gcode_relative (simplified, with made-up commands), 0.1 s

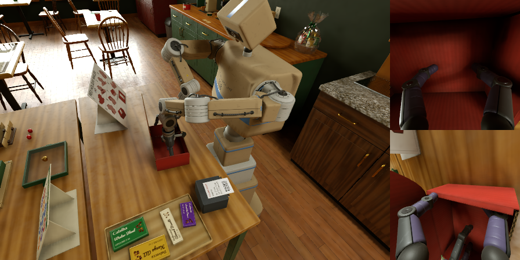R 402 -118 74, 57 -11 -81, -80 12 -58, 66, tips 0 -41 146, 0 41 147. L 397 47 18, 0 -1 -100, 1 100 -1, 66, tips 0 41 146, 0 -42 147. Base. Camera 502 773 825, -24 -71 -66, -96 30 2

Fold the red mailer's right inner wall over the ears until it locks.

T1 G91 G1 X0.1 Y-0.1 Z-1.3 A0.4 B0.8 C0.2 S51.8
T2 G91 G1 X0.0 Y0.0 Z0.0 A0.0 B0.0 C0.0 S74.0
T2 M100 (thumb) 0.0 1.0 -0.1
